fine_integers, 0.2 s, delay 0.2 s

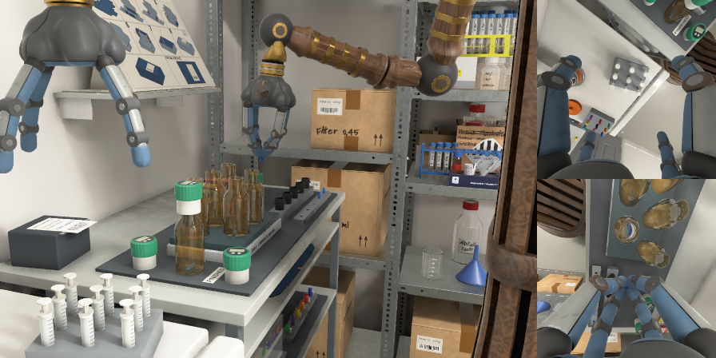R 533 -142 202, 10 5 -99, 91 -42 7, 2, tips 0 -10 179, 11 0 179, 0 12 179, -11 0 179. L 476 452 291, 0 0 -100, -1 -100 0, 195, tips 0 110 179, 110 0 179, 0 -110 179, -110 0 179. Base. Camera -71 910 398, 48 -85 -22, -87 -49 1
53276,-14192,20217,26283,16849,1707,226,0,-1023,17904,1052,13,17926,-25,1163,17925,-1148,-7,17894,47629,45185,29111,-31413,149,33,19540,0,10974,17884,10979,-1,17881,0,-10977,17882,-10983,1,17879,0,0,0

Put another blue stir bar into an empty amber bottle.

56071,-3893,21449,24955,17895,3648,0,0,35,17240,-576,19,16901,-21,-501,16919,380,-4,16959,47623,45181,29094,-31416,149,23,19540,0,10974,17884,10979,-1,17881,0,-10977,17882,-10983,1,17879,8,0,-2
